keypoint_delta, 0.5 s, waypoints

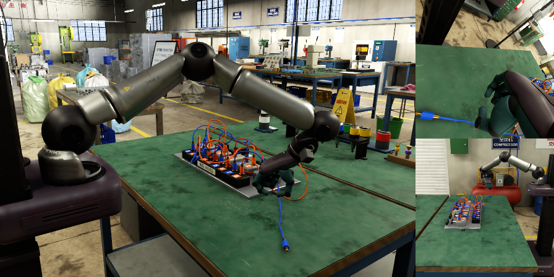R 176 404 848, 4 99 10, -94 0 34, 9, tips 17 29 106, 18 64 108, 7 43 74, -10 40 66, -22 39 60. Base. Camera 510, 0 27 96, 100 0 0

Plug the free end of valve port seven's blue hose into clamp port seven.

R528571511493482391481482373t500500500i500500500m500500500l500500500 B500500500
